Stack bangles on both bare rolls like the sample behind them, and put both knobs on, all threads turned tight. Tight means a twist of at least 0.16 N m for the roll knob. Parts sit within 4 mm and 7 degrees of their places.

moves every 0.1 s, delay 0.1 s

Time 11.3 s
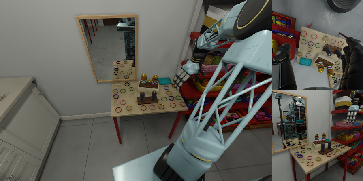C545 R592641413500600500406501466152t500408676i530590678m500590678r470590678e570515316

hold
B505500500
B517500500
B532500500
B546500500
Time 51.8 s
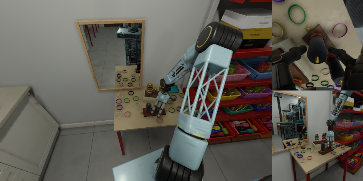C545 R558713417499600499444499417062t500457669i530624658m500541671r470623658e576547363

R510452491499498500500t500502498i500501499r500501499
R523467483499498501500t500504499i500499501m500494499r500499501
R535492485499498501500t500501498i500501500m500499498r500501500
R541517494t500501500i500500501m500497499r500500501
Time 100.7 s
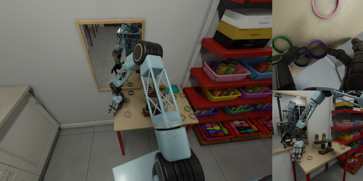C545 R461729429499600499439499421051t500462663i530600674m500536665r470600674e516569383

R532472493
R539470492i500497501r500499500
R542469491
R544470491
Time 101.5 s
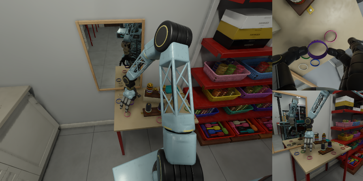C545 R491707422499600500439499420051t500461663i530594676m500536665r470595676e538547371

R547475490
R548478490
R549481490
R546487491
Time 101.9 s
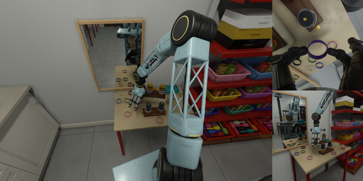C545 R513696417499600500439499421051t500461663i530594676m500536665r470595677e555536358

R542495491
R530506494
R517514496
R506512499
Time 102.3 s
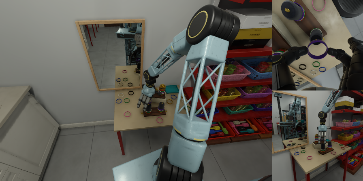C545 R527696414499600499439499420051t500461663i530594676m500536665r470595677e562535356

hold
hold
R500499500
R500500500
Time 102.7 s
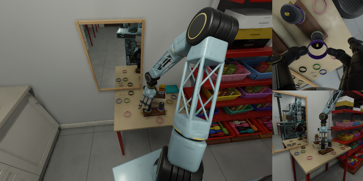C545 R529698414499600499439499421051t500461663i530594676m500536665r470595677e562536356

R500504500
R500509500
R500516500
R500522500
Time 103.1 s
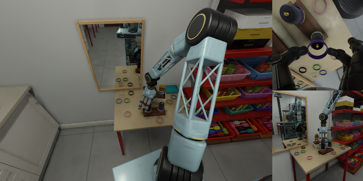C545 R529700414499600499439499421051t500461663i530594676m500536665r470595677e561538358

R500529500
R500532500
R500532499
R500528499t500512496m500481493
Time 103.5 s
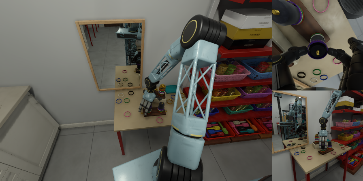C545 R529712414499600499439498421051t500461663i530594676m500536665r470595677e559545367

R500522499t500504499m500493498
R501515500t500500501m500500501
R500507500t500499502m500500502
Rt500499502m500500502
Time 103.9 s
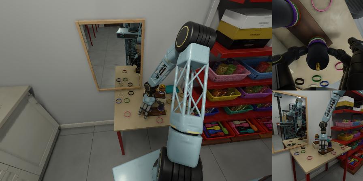C545 R529720414499600499439498421054t500460663i530594676m500537666r470595677e558549370

Rt500499503m500500503
Rt500497505m500502505
Rt500496507i500510495m500504509r500510495
Rt500497505i500519489m500504505r500517491
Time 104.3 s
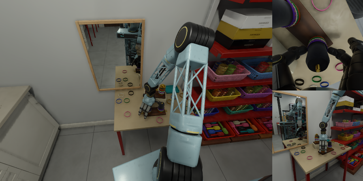C545 R529721414499600499439499421058t500458667i530594676m500539670r470595677e557550371

Ri500520489r500518489
R500497500i500519487r500515490
R500486500i500512491r500512491
R500473500t500500499i500508493r500511491
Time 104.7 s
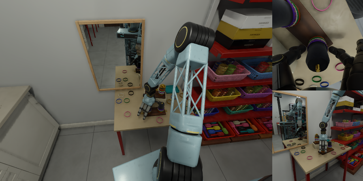C545 R529720414499600499439499421066t500454673i530616665m500543675r470613666e557549371

R500460500i500505496
R498454502500501500500t500502496i500503497m500499496r500505496
R490452508t500504495m500498497
R481458516t500507499i500498502m500491499r500498502
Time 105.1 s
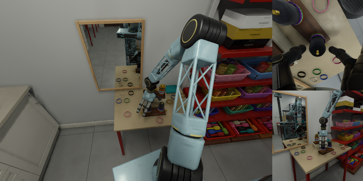C545 R528706414499600499439499421065t500454671i530624657m500543674r470624658e560540361

R469474525t500501498i500501499m500499498r500499500
R462490532499501500500t500502499i500500501m500496499
R458502535t500507499i500495504m500489497r500496503
R458508534t500499498i500501499m500502497r500502499
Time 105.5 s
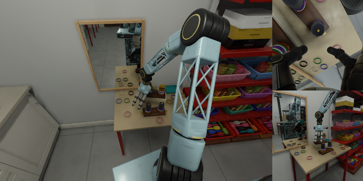C545 R515694425499600499438499422055t500460668i530624657m500538671r470623658e555540363

R458512533t500501500i500501500m500499499r500501500
R459515533t500495500i500503497m500508500r500503498
R460518533501501500500t500498500i500501500m500501500
R461519532t500497499i500500499m500504499
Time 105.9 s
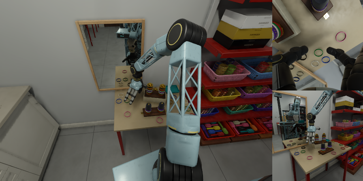C545 R498699439500600498438498422054t500460667i530623658m500537669r470624657e545552374

R460520532m500502498
R461521531t500499499i500502498
R461522531
R462523531501501500500
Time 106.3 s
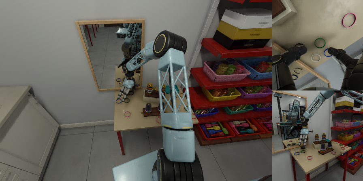C545 R484706451499600498437498422058t500458666i530624657m500539668r470624658e536563382

R462524531
R464525530
R466525527
R471525523
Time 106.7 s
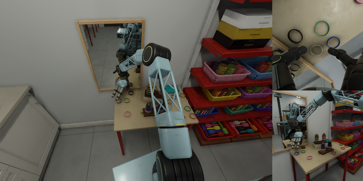C545 R467717465500600497436498423058t500458666i530625656m500540667r470624658e521584392

R479522517
R487517511502501500500
R494508505
hold
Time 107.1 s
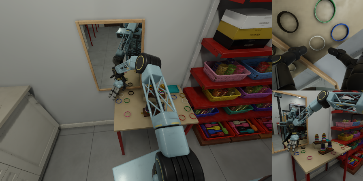C545 R459725471500600498436498423058t500458666i530625656m500540667r470624658e516594394

hold
hold
R502508498500500501500
R504517497
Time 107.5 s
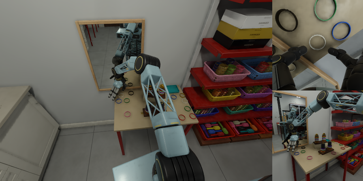C545 R458725471500600499436499423058t500458666i530625656m500540667r470624658e515594394

R504521498
R501519500
R500514500
R500510500
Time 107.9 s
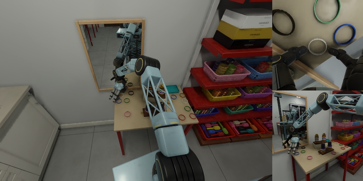C545 R459734471499600499436498423058t500458666i530625656m500540667r470624658e515599396

R500504499
hold
Rt500502496m500496495r500501499
Rt500506493m500495492
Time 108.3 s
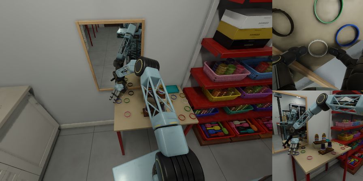C545 R459734471499600500436499424057t500460665i530625656m500540667r470624658e515599396

Rt500504494m500495494
Rt500502499m500500501
Rt500499505i500497503m500496502r500499500
Rt500499505i500495505m500496501r500499501
